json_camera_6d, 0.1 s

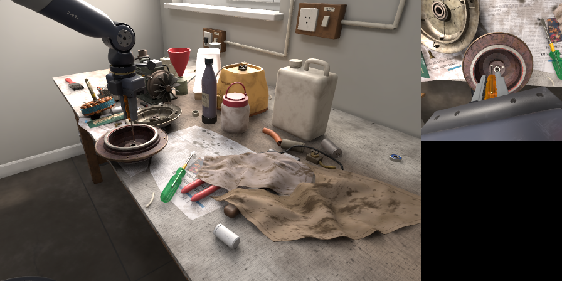R -240 -75 816, 0 87 49, 83 28 -48, 19. Base. Camera 461, 0 -87 -49
{"arm": {"position": [-0.240, -0.075, 0.816], "rotation": [0.557, -0.410, 0.723, 0.831, 0.278, -0.483], "gripper": 0.019}, "base": [0.000, 0.000, 0.000]}

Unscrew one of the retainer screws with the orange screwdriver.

{"arm": {"position": [-0.240, -0.071, 0.818], "rotation": [0.488, -0.429, 0.760, 0.873, 0.243, -0.423], "gripper": 0.000}, "base": [0.000, 0.000, 0.000]}
